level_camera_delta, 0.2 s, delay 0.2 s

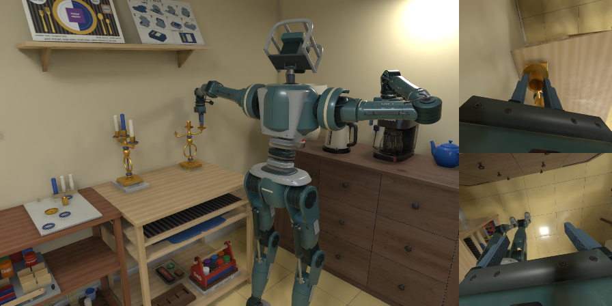R 703 287 1387, 0 100 0, 71 0 -70, 110. L -200 404 2095, 1 100 0, 31 0 -95, 29. Base. Camera 696, 0 28 96, 100 2 0

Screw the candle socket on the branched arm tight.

R500500500 L500500500500501500513
